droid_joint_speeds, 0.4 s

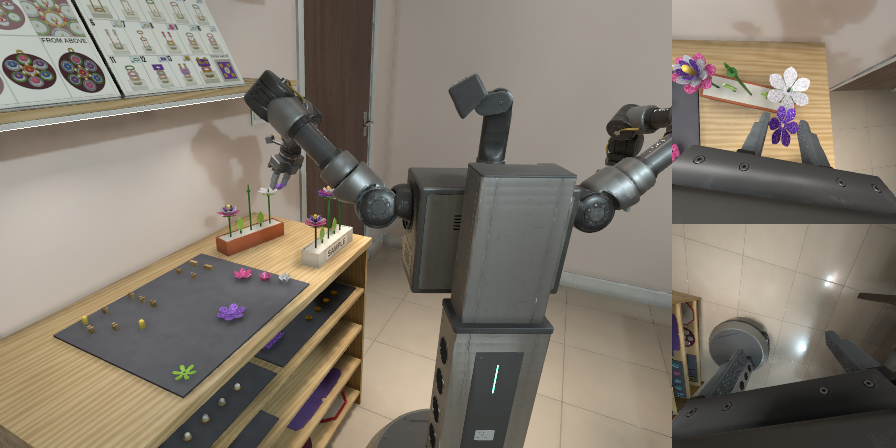R joints -5 128 3 118 -68 31 127, 361 -520 184, 0 0 -100, 0 -100 0, 110. L joints -17 134 12 112 -62 6 0, 485 555 214, 32 34 -88, 73 -68 1, 39. Torso joints 602. Base. Camera -932 370 654, 92 -1 -38, -1 -100 1

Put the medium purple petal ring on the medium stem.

[0.00, 0.00, 0.00, 0.00, 0.00, 0.00, 0.00, 0.00, -0.06, 0.00, -0.01, -0.16, 0.04, 0.03, -0.12, 0.66, 0.000, 0.000, 0.000, 0.000]
